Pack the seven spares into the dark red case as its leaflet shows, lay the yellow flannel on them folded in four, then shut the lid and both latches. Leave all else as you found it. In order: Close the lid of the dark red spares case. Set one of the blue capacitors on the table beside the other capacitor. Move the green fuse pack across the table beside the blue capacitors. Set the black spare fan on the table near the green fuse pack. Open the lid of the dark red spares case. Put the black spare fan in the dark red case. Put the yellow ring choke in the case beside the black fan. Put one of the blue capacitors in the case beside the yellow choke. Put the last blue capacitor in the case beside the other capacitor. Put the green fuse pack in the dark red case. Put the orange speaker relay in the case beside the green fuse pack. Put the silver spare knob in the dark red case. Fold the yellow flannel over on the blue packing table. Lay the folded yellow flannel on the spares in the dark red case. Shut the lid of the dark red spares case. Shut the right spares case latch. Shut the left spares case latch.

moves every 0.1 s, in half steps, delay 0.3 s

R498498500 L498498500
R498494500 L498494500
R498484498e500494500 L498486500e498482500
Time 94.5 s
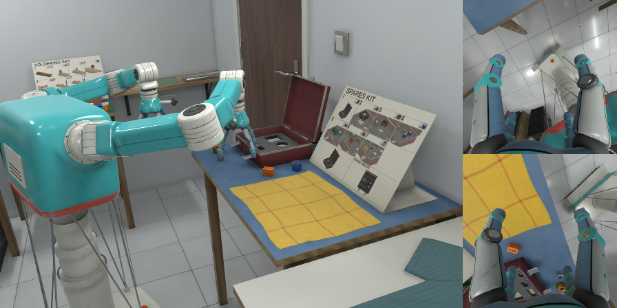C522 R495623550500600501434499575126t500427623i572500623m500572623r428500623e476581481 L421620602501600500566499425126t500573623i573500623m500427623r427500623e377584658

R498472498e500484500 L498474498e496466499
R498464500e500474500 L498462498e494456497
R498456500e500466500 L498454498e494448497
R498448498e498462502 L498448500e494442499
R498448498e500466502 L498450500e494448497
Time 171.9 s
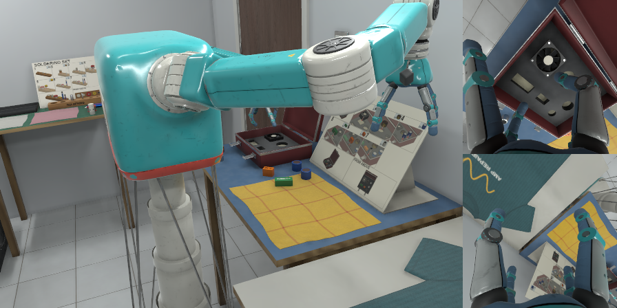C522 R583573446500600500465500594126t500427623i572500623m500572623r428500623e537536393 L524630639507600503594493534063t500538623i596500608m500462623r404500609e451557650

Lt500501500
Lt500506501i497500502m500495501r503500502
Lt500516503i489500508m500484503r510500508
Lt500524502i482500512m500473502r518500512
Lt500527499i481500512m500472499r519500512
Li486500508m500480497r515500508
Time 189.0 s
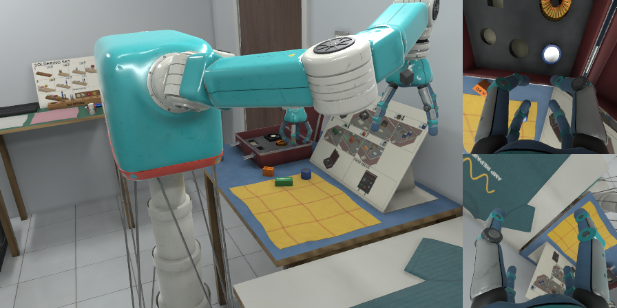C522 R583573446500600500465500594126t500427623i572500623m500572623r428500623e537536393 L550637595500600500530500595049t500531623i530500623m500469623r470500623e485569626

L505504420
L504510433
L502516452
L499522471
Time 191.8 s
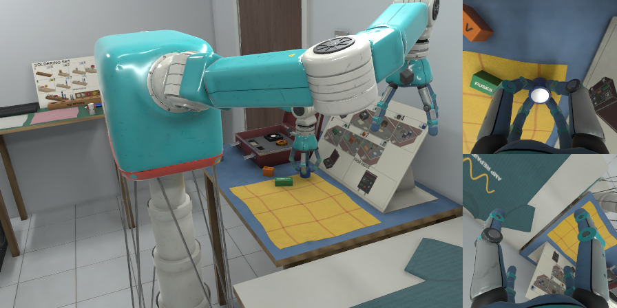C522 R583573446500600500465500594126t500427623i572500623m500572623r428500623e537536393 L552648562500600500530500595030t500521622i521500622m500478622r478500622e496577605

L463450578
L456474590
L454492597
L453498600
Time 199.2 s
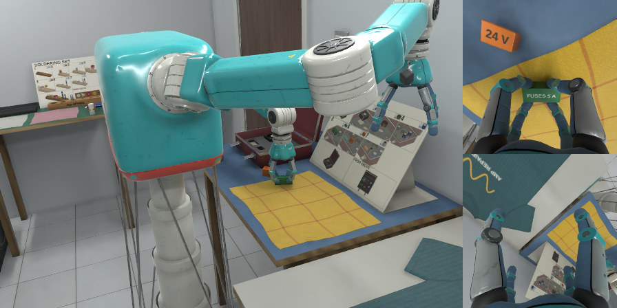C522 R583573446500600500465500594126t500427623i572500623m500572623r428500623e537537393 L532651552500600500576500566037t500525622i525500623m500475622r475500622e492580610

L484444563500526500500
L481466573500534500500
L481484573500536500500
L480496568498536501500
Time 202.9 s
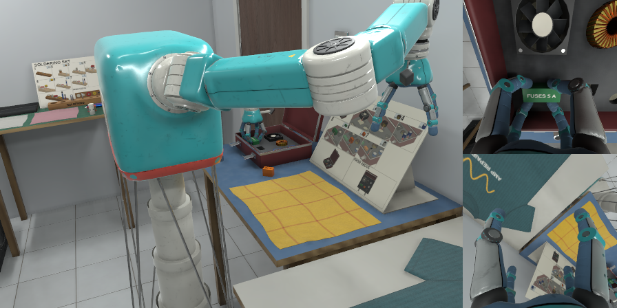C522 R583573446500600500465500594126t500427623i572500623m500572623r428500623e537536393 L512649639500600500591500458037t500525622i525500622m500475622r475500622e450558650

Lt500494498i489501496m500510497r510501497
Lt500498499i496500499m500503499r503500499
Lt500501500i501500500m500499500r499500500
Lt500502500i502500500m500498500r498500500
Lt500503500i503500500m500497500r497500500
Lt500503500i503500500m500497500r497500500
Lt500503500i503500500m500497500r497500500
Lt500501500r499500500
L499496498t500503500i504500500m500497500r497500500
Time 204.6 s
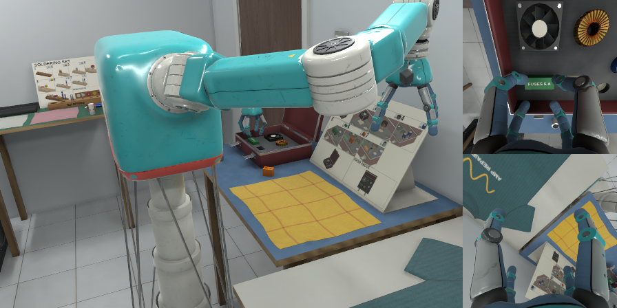C522 R583573446500600500465500594126t500427623i572500623m500572623r428500623e537536393 L513639638500600500590500457053t500533622i533500623m500467623r467500623e448554651

L507492451497536502500
L506496454498538504500
L505498455498536504500r499500500
L506498457497536502500i501500500
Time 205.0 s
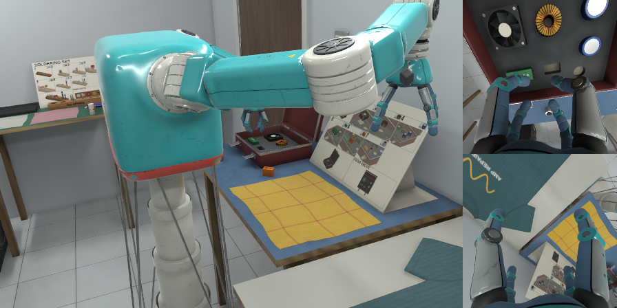C522 R583573446500600500465500594126t500427623i572500623m500572623r428500623e537536393 L514633626498600499580501440048t500531623i530500623m500470623r470500623e451552650

L505498459496536501500
L505498459497536502500
L505498459497536502500
L504496460497536502500e526500489
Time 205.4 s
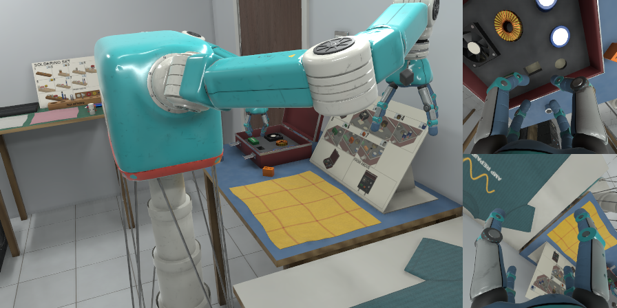C522 R583573446500600500465500594126t500427623i572500623m500572623r428500623e537536393 L516633617496600498560501420049t500532624i531500624m500469623r468500623e457553648

L504496460497536502500e526498489
L505498459496536501500
L505498459496536501500
L506496461496536501500
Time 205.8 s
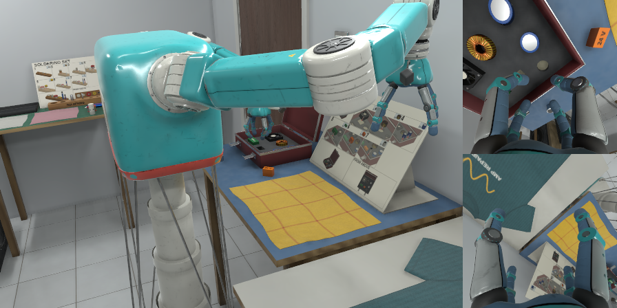C522 R583573446500600500465500594126t500427623i572500623m500572623r428500623e537536393 L517633608493600498536500407049t500532624i532500624m500469623r468500623e462554646

L505498462495536503500
L504498460495536503500
L506498457496534501500
L505498455496534501500
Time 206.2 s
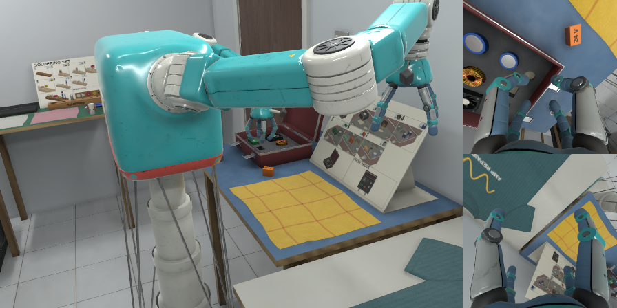C522 R583573446500600500465500594126t500427623i572500623m500572623r428500623e537536393 L519633599491600497509498400049t500532624i532500624m500469623r468500623e468555643

L506498454494536502500
L508498453494536502500
L508502450494534499500
L506508447494530499500
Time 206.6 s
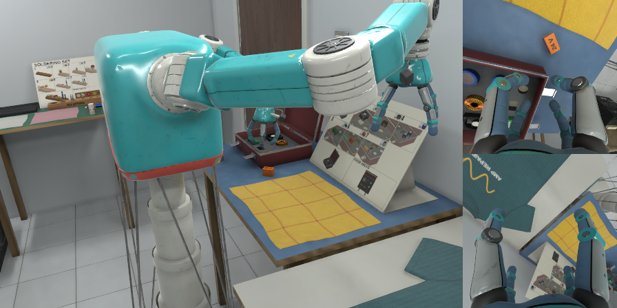C522 R583573446500600500465500594126t500427623i572500623m500572623r428500623e537536393 L520633590489599496482494402049t500532624i532500624m500469623r468500623e474557639

L505522449496516501500
L506536457
L503540473500500500500
L499534491
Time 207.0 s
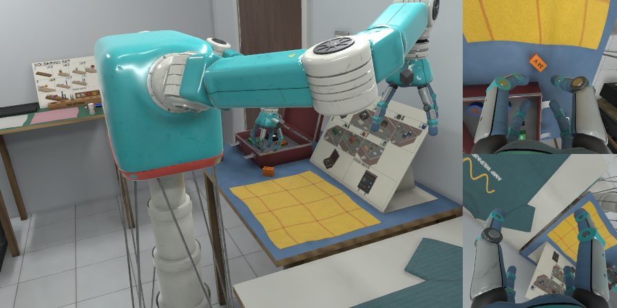C522 R583573446500600500465500594126t500427623i572500623m500572623r428500623e537536393 L522635578487599495459490409049t500532624i532500624m500469623r468500623e481560633

L499518498
hold
hold
hold
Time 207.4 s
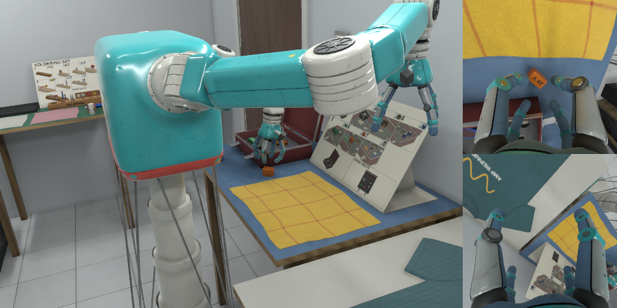C522 R583573446500600500465500594126t500427623i572500623m500572623r428500623e537536393 L523643574487599495459490409049t500532624i532500624m500469623r468500623e484566628

L500510497
L503522493
L500528493
L499528496
L500524500
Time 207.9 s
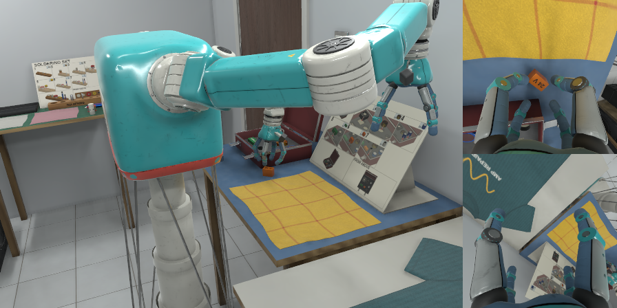C522 R583573446500600500465500594126t500427623i572500623m500572623r428500623e537536393 L523645573487599495459490409049t500532624i532500624m500469623r468500623e484567628

L500518500
L499508498
L499502498
hold
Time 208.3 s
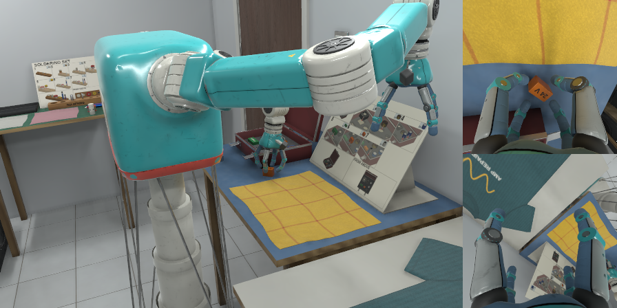C522 R583573446500600500465500594126t500427623i572500623m500572623r428500623e537536393 L523651573487599495459490409049t500532624i532500624m500469623r468500623e485570626

L498498501t500491500i491500500m500509500r509500500
Lt500487500i487500500m500512500r512500500
Lt500487500i487500500m500513500r512500500
Lt500491499i488500499m500512499r513500499
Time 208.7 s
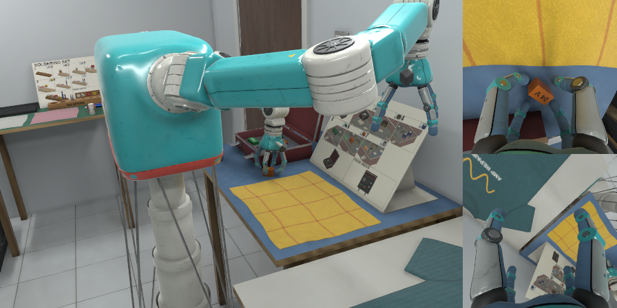C522 R583573446500600500465500594126t500427623i572500623m500572623r428500623e537536393 L523652572487599495459490409049t500531624i531500624m500469623r468500623e485572625

Lt500494499i499500499m500506499r501500499
Lt500498499i494500498m500502499r505500498
Lt500494497i487500495m500505497r512500495
Lt500490495i481500492m500512494r518500492
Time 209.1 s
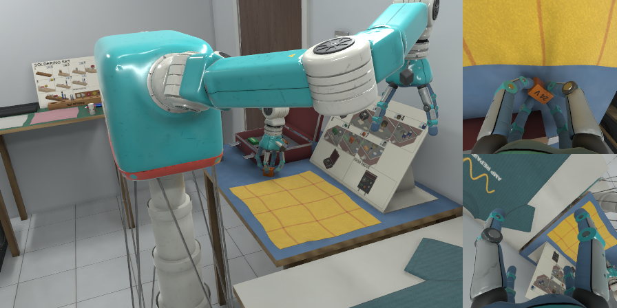C522 R583573446500600500465500594126t500427623i572500623m500572623r428500623e537536393 L523652573487599495459490409021t500518624i523500625m500483623r477500625e485571625

Lt500488494i478500489m500515492r522500490
hold
Li479500490m500513494r521500491
Lr520500491
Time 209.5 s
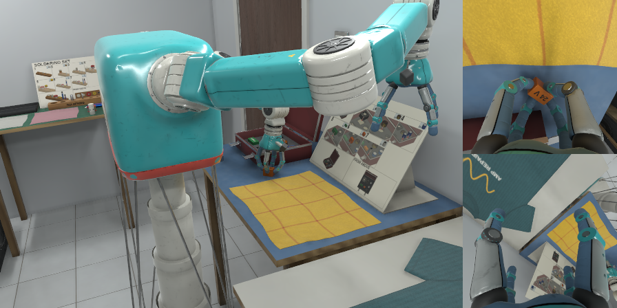C522 R583573446500600500465500594126t500427623i572500623m500572623r428500623e537536393 L523652573487599495459490409018t500516623i522500624m500485622r477500624e485571625

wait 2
L499478498
L499456498500502500500
L498432504500506500500
L497418510500512500500
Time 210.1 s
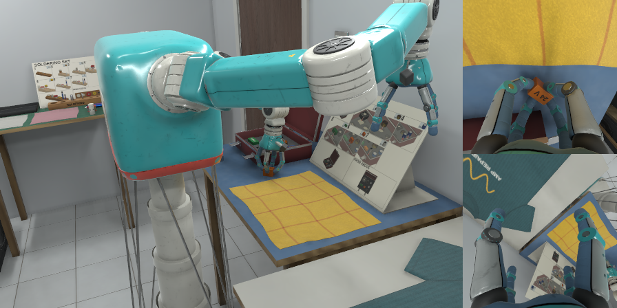C522 R583573446500600500465500594126t500427623i572500623m500572623r428500623e537536393 L523652573487599495459490409017t500516623i522500624m500486622r477500624e485571625

L497420527502522499500
L496436542500532500500
L494456553500536500500
L494474561499538498500
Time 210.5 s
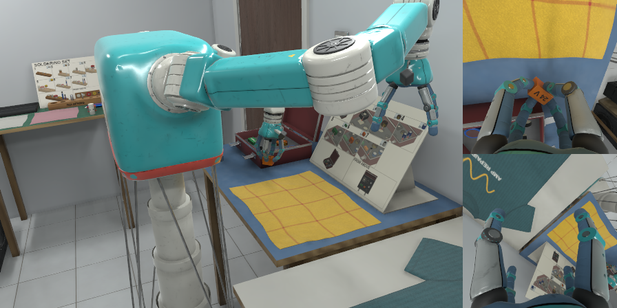C522 R583573446500600500465500594126t500427623i572500623m500572623r428500623e537536393 L523639574487599496455490411017t500516623i522500624m500486622r477500624e485564629

L494486563499538498500
L492494565500538500500
L492498565501538502500
L495498568501536502500
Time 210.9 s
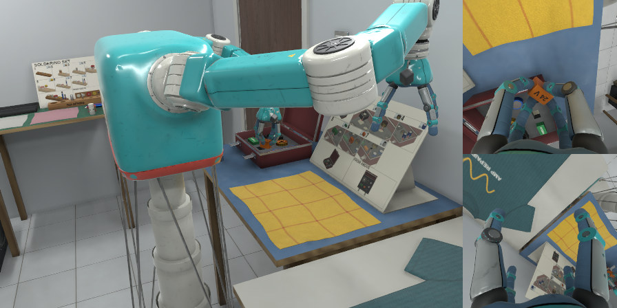C522 R583573446500600500465500594126t500427623i572500623m500572623r428500623e537536393 L522630585487599499433491426017t500516623i522500624m500486622r477500624e480556635

L494498573500536500500e469482522
L492502577500536500500e465484523
L492512582500526500500e465496520
L491524580500514500500e472502515
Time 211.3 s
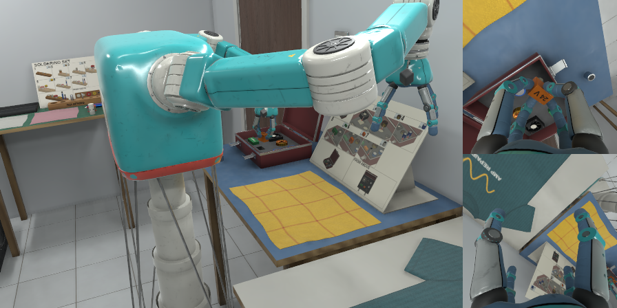C522 R583573446500600500465500594126t500427623i572500623m500572623r428500623e537536393 L521629599487599503415491448017t500516623i522500624m500486622r477500624e473553640

L493540559
L497550534
L497546512
L498534501
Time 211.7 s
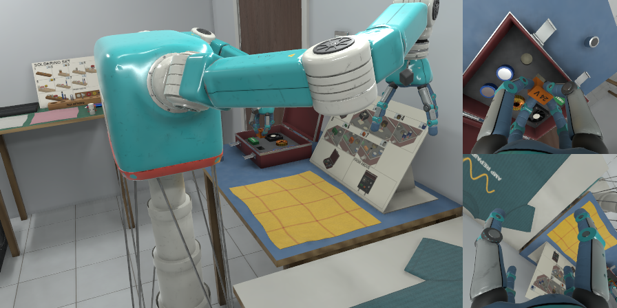C522 R583573446500600500465500594126t500427623i572500623m500572623r428500623e537536393 L520632617488599506407490465017t500516623i522500624m500486622r477500624e466551645

L499516498
L499502498500500500500
hold
hold
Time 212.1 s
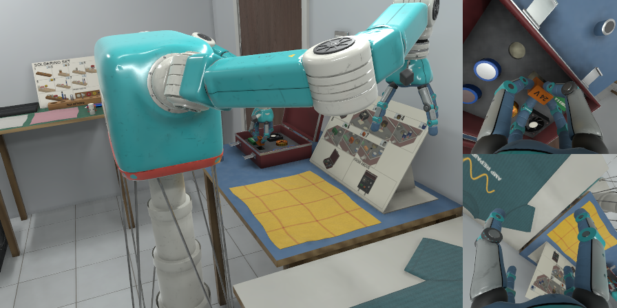C522 R583573446500600500465500594126t500427623i572500623m500572623r428500623e537536393 L519642622488599506407490465017t500516623i522500624m500486622r477500624e466556644

L499496496
L500498493500498500500
L500508493
L499518498
L498522501
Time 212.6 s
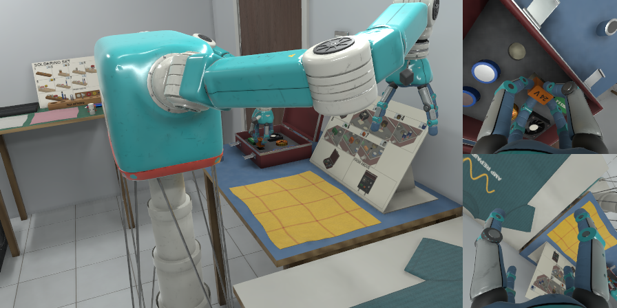C522 R583573446500600500465500594126t500427623i572500623m500572623r428500623e537536393 L519643621487599506407490465017t500516623i522500624m500486622r477500624e466556644

L498522501
L499512498
hold
hold
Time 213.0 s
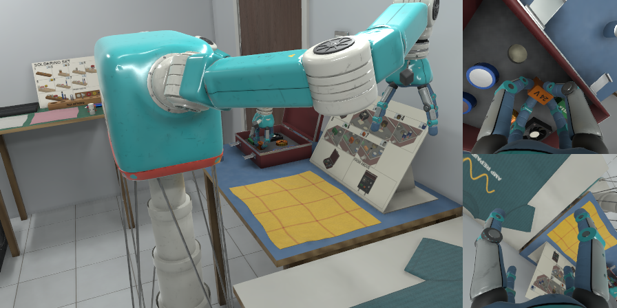C522 R583573446500600500465500594126t500427623i572500623m500572623r428500623e537536393 L519647621487599506407490464017t500516623i522500624m500486622r477500624e467559643

Lt500492496i484500493m500509495r516500493
Lt500497499i494500498m500503499r506500498
Lt500501500i501500500m500499500r499500500
Lt500502500i502500500m500498500r498500500
Lt500503500i503500500m500497500r497500500
Lt500504500i505500501m500496500r497500500
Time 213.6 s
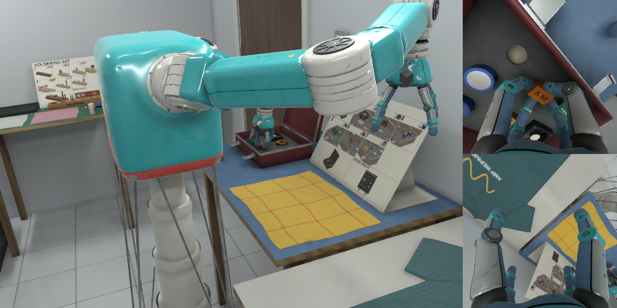C522 R583573446500600500465500594126t500427623i572500623m500572623r428500623e537536393 L520648621487599506407490465018t500516623i521500624m500485622r477500624e467560643

L497500500t500508500i508500500m500491500r495500499
Li509500501m500492501r497500499
Li509500501r500500499
Li509500501m500495501r502500500
